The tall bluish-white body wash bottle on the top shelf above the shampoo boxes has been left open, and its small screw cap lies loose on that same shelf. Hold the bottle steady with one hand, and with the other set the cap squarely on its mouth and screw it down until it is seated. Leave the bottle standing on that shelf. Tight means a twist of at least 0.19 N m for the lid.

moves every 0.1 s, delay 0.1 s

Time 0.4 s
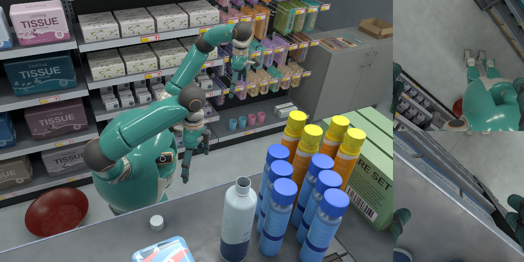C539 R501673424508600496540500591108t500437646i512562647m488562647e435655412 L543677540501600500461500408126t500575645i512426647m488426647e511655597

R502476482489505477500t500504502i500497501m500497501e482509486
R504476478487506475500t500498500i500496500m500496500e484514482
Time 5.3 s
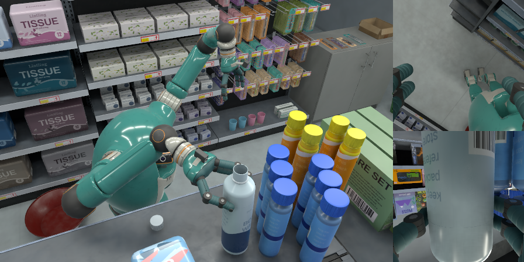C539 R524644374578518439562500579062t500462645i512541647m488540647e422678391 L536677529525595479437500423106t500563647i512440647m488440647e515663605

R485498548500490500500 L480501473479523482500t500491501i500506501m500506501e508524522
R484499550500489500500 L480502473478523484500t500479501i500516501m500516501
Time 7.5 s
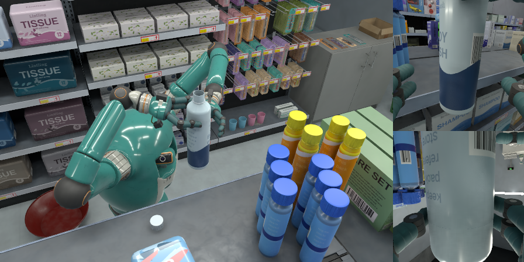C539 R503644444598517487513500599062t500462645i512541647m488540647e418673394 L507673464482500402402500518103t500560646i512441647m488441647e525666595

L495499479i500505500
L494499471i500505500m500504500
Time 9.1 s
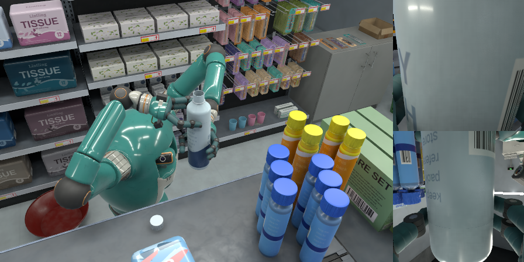C539 R503644444598517487513500599062t500462645i512541647m488540647e418673394 L502673435482500402402500518065t500544646i512464647m488460647e520655566

Lt500495500i500505500m500505500
Lt500495500i500505500m500505500
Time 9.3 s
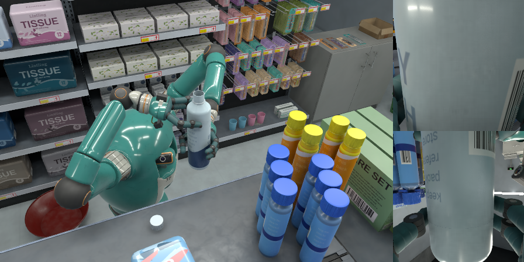C539 R503644444598517487513500599062t500462645i512541647m488540647e418673394 L502673435482500402402500518059t500541646i512467647m488463647e520655566

Lt500495500i500505500m500505500
Lt500495500i500505500m500505500
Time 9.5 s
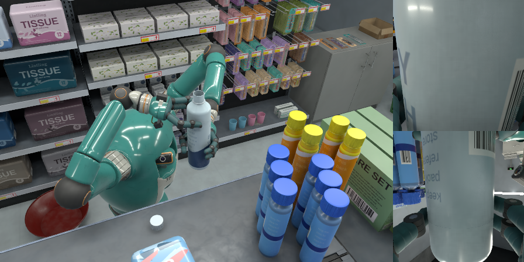C539 R503644444598517487513500599062t500462645i512541647m488540647e418673394 L502673435482500402402500518053t500538646i512470647m488466647e520655566

Lt500495500i500505500m500506500
Lt500495500i500505500m500506500
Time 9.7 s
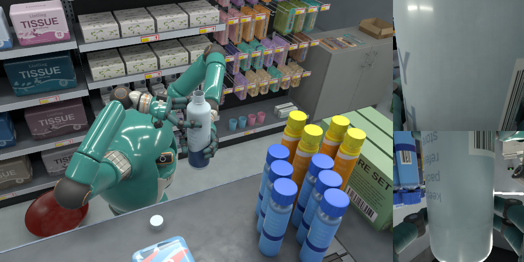C539 R503644444598517487513500599062t500462645i512541647m488540647e418673394 L502673435482500402402500518048t500535646i512473647m488469647e520655566

Lt500495500i500505500m500506500
Lt500494500i500505500m500506500
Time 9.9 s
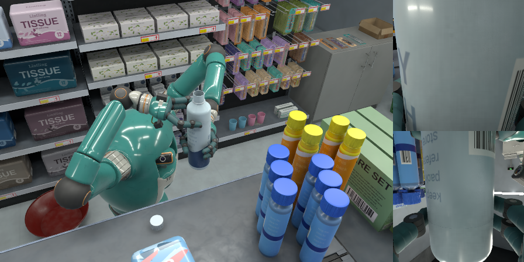C539 R503644444598517487513500599062t500462645i512541647m488540647e418673394 L502673435482500402402500518041t500532646i512476647m488472647e520655566

Lt500494500i500505500m500506500
Lt500494500i500505500m500506500
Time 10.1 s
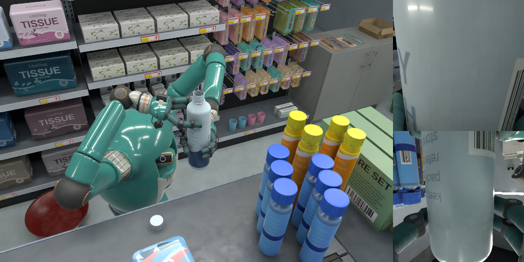C539 R503644444598517487513500599062t500462645i512541647m488540647e418673394 L502673435482500402402500518035t500529646i512478647m488476647e520655566

Lt500494500i500505500m500506500
Lt500498499i500501499m500501499
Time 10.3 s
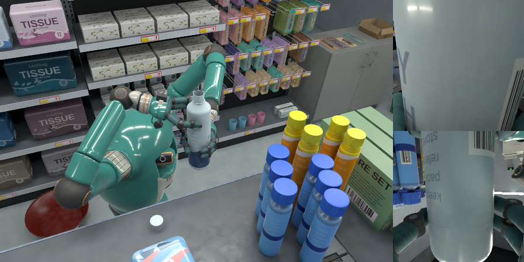C539 R503644444598517487513500599062t500462645i512541647m488540647e418673394 L502673435481500402402500519030t500526646i512480647m488479647e520655566

Lt500487496i500509497m500508497
Lt500476490i500517493m500516493
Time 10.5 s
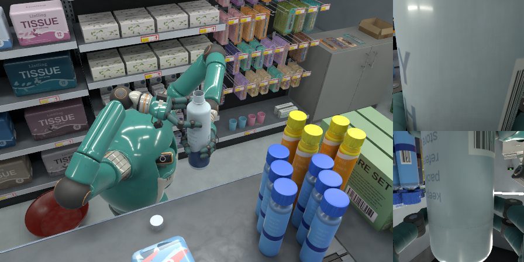C539 R503644444598517487513500599062t500462645i512541647m488540647e418673394 L502673435481500402402500519028t500526646i512481646m488480647e520656566

Rt500518497i500484498m500484498 Lt500470486i500522491m500522491
Rt500506500i500495500m500495500 Lm500518493
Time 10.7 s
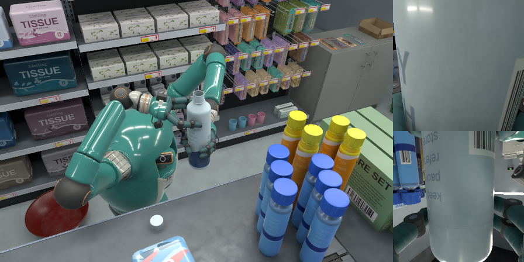C539 R503644444598517487513500599062t500462645i512541647m488540647e418673394 L502673435481500402402500519019t500521644i512486644m488485644e520655566

R499499500t500499500i500501500m500501500 Li500515494m500513496
R499499500500500500500t500498500i500502500m500502500 Lt500476489i500513496
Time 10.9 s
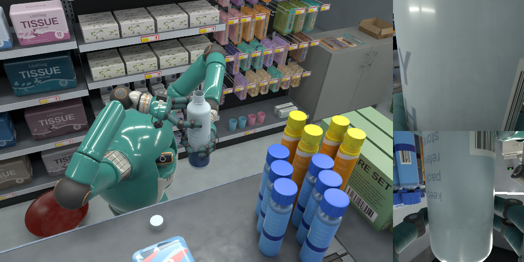C539 R503644444598517487513500599063t500461646i512542647m488541647e418673394 L502673435481500402402500519014t500520643i512489642m488489642e520656566

Rt500497500i500503500m500503500 Lt500477490m500510498
Rt500497500i500503500m500504500
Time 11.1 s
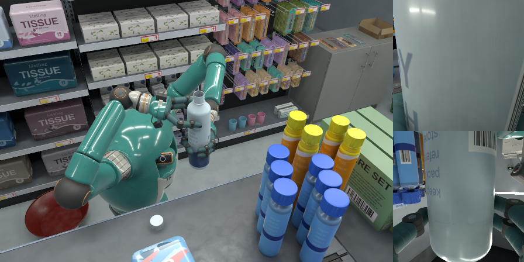C539 R503644444598517487513500599067t500459646i512544647m488543647e418673394 L502673435481500402402500519013t500519643i512489642m488489642e520656565

R499501501t500492500i500506500m500506500
R495500501500500501500t500494500i500506500m500506500
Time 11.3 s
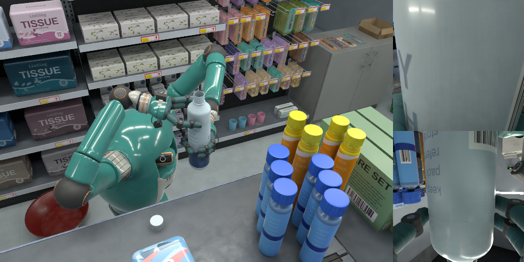C539 R503644444598517487513500599071t500457646i512546647m488545647e418673394 L502673435481500402402500519013t500519643i512489642m488488643e520656565

R489498502500500503500i500503500m500503500e502500499
R479495503501500505500i500499500m500500499e503498501
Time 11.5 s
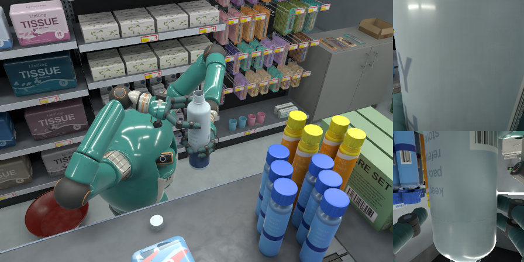C539 R501644444598518487513500599080t500453646i512550647m488549647e419673394 L502673435482499402402500518013t500519643i512490642m488488643e520655566

R471495505501500507500i500497500m500498500
R464496507498499507500m500498500e499494505 L499504501
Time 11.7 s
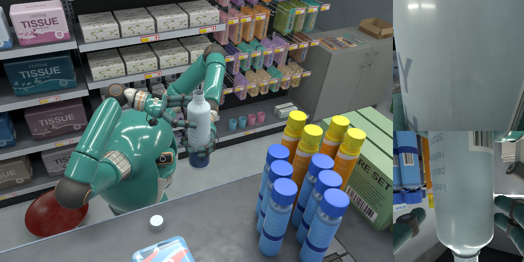C539 R496643445597522487513500599080t500452646i512549647m488549646e418672395 L502673435481499402402500519013t500519643i512490642m488488643e520656565

R460498510495498506500e498495504 L498511501
R459507515489497503500 L497525500e497498492
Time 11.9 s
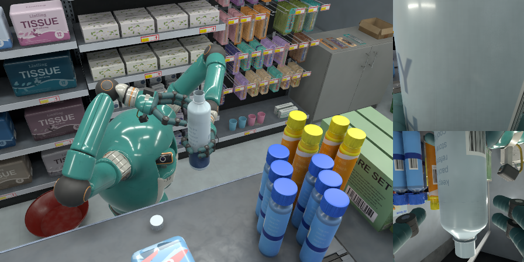C539 R488642446596527488512503599078t500452646i512548647m488548647e418671396 L502674436482499402402500518013t500519643i512490642m488488643e520656565

R460516519482495498500 L496536499e498499486
R461524524474493494500e488506497 L494545499e501503481
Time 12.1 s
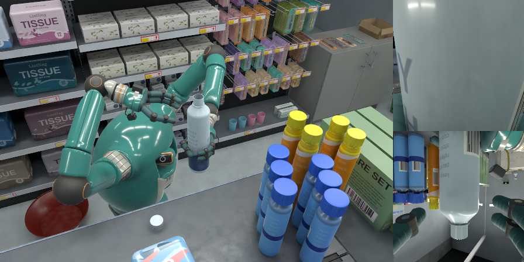C539 R479644450596526488509512599078t500452646i512547647m488547647e414672396 L501681435481499402402500519013t500519643i512490642m488488643e520655562

R463530525470493492500e492507497 L495550499e506506477
R463532518470495493500e492507497 L494552499e507511473
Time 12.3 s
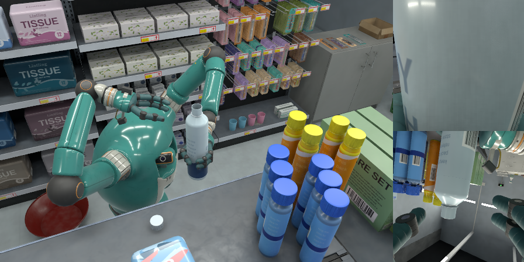C539 R471650455598518488505532594078t500452646i512547647m488547647e413673395 L500691435481499402402500519013t500519643i512490642m488488643e521657557

R458527508472497494500e483509498 L492549499e506512471
R454522494477500497500e477517495 L489551498e508517468
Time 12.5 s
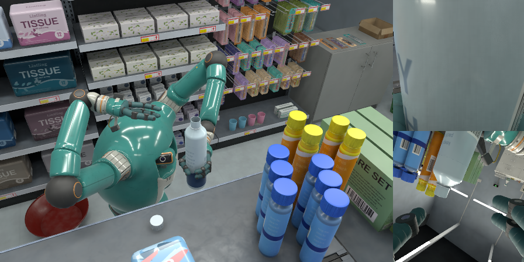C539 R463657458599510488505552585078t500452646i512547647m488547647e409675395 L499702435481499402402500519013t500519643i512490642m488488643e523660550

R452516483482502501500e477522493 L487549498501501500500e508520467
R454512476487503504500 L487550498501501501500i500510497m500511496e509526466
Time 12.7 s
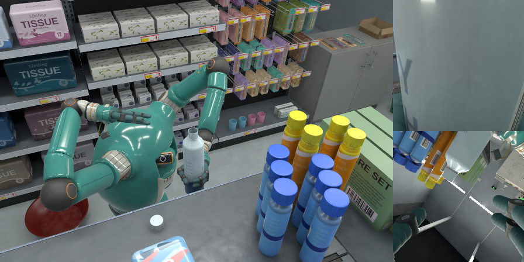C539 R452661456599505486507565576078t500452646i512547647m488547647e404680393 L496713435481499402402500519013t500519643i512490642m488488643e525665543

R455509473489504504500 L488549498e507527466
R455508472490504504500e471534497 L486549498501501501500e506531466
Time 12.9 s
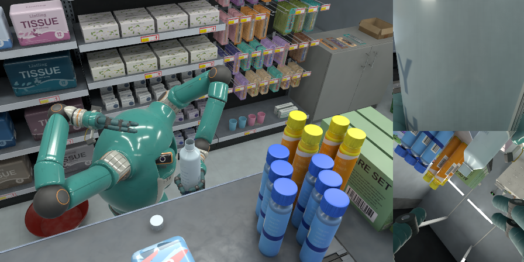C539 R443663450598507483507572569078t500452646i512547647m488547647e397687392 L494725434481499402402499519013t500519643i512490642m488489643e527672535

R455508471490504505500e466542501 L484549498e505535467
R458509468488504508500e461548506 L485550498e505539469
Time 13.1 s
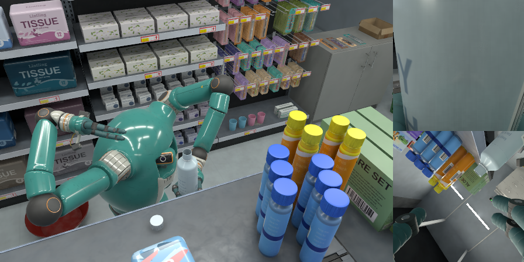C539 R433665444598508480507577563078t500452646i512547647m488547647e390697392 L490735434480499402402498520012t500519643i512490642m488489642e529680528

R463510466485504511500e462546512 L485547498500501500500e502539472
R480511464482501518500e467540515 L486545499e500538475
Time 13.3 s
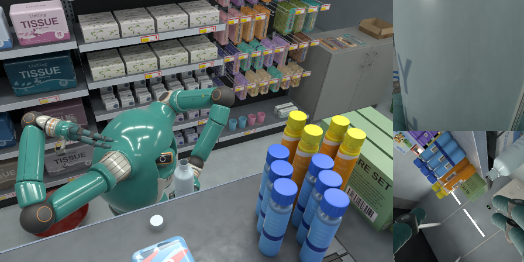C539 R424668437596512476503583555078t500452646i512547647m488547647e381707394 L487746433480498402402498520012t500519643i512490642m488489642e529689521

R499513461479499526500e472528518 L488540499501501501500e499534480
R517512463479496531500e480510515 L491527499
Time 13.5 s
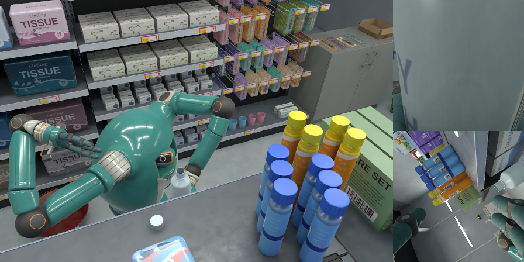C539 R421671429593524473490589543078t500452646i512547647m488547647e375714397 L484756433479498402402498521012t500519643i512490642m488489642e529697517

R529511467481493533500e491492509 L495517500
R537510470483490533500e501479503 L498507500t500476489m500510498
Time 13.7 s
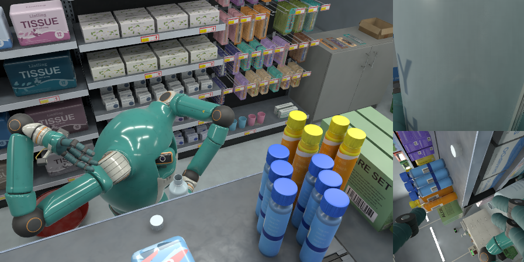C539 R425674421586541472467590529078t500452646i512547647m488547647e373712400 L482761433478497402402497522012t500519643i512490642m488489642e529701515

R540510472485487532500e508473498
R538509474488486529500e511471497
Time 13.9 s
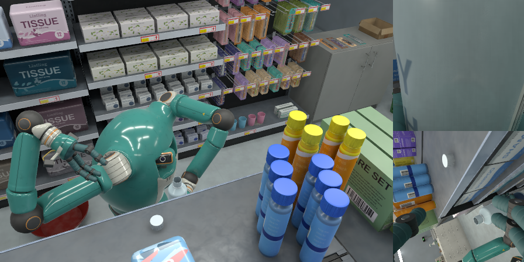C539 R433676415576559472443581515078t500452646i512547647m488547647e375706399 L482763433478498402402497522013t500519643i512490642m488489643e529702514

R535509476491485526500e513471498
R531509480493486522500e515474498
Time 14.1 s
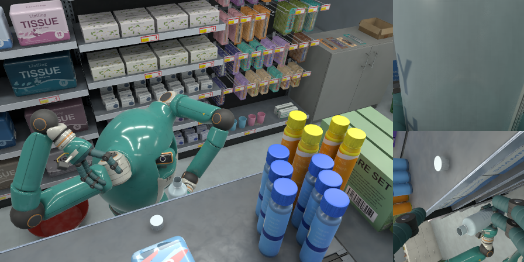C539 R441678409565572475426567502078t500452646i512547647m488547647e377700399 L482762432478498402402497522013t500519643i512490642m488488643e529702514

R525507484495488517500e514479498
R520505486497490514500e512481499
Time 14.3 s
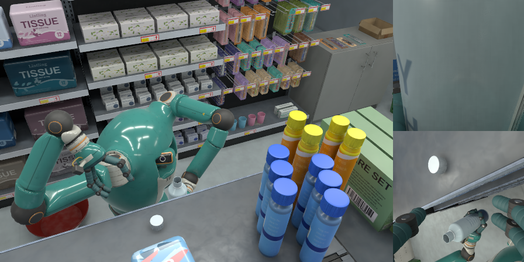C539 R447680405555581478417555491078t500452646i512547647m488547647e381695398 L482763433478498402402497522013t500519643i512490642m488488643e529702514

R518504487498491514500e513481501
R519505487498490513500e513481502
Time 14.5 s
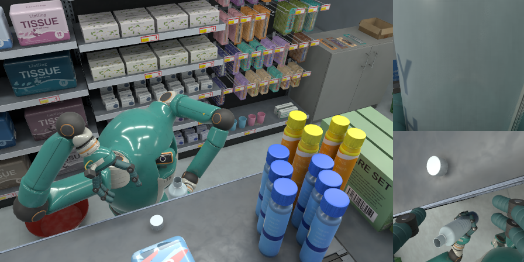C539 R451681403548586480412545484078t500452646i512547647m488547647e384691398 L482762432478498402402497522013t500519643i512490642m488488643e529702515

R520506488499490512500e515483501
R517504488500490511500e514483502
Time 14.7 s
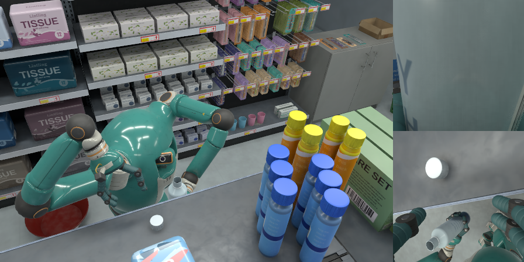C539 R455683400540590482410536477078t500452646i512547647m488547647e387687399 L482763433478498402402497522013t500519643i512490642m488488643e529702514

R517506488501490512500e513480506
R517505488501491511500e510476512
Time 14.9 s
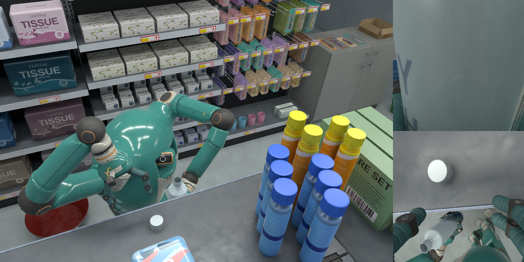C539 R459684397533593486409528470078t500452646i512547647m488547647e390683400 L482763433478498402402497522013t500519643i512490642m488488643e529702514

R518505487501490511500e512471517
R520507485502488513500e520469518
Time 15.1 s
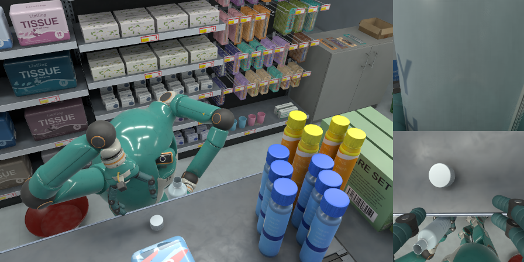C539 R462684395526596488409520464078t500452646i512547647m488547647e392677403 L482762432478498402402497522013t500519643i512490642m488488643e529702515

R523507483503487514500
R522507485503487512500 L500499500
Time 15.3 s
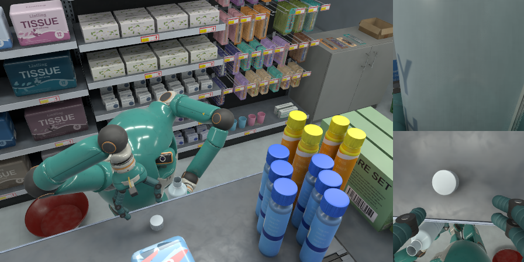C539 R466686392517598492411512455078t500452646i512547647m488547647e399670407 L482763433478498402402497522013t500519643i512490642m488488643e529702514

R517506488503489509500
R510504492502493506500
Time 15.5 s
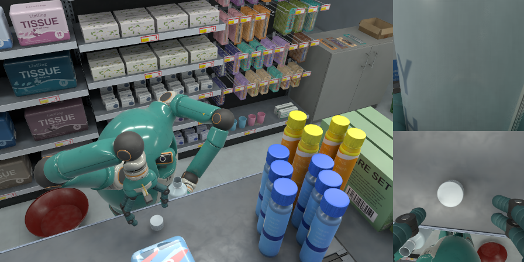C539 R471687389508600496415505447078t500452646i512547647m488547647e405666409 L482763433478498402402497522013t500519643i512490642m488488643e529702514

R504502497
hold
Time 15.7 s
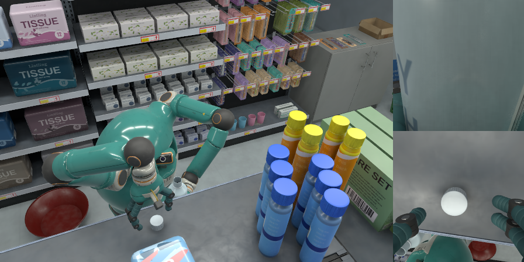C539 R473688388505600498417503444078t500452646i512547647m488547647e408665409 L482763433478498402402497522013t500519643i512490642m488488643e529702514

hold
hold
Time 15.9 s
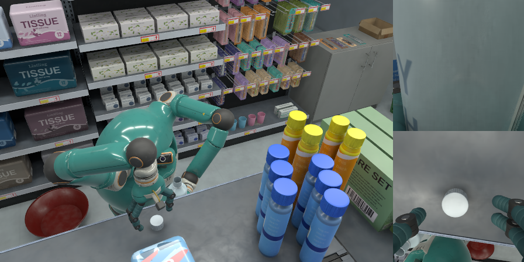C539 R473688388505600498417503444078t500452646i512547647m488547647e408665409 L482762433478498402402497522013t500519643i512490642m488488643e529702514

Lt500476488i500509498m500512496
R500500500t500502500i500497500m500497500
R501501501t500503500i500495500m500495500
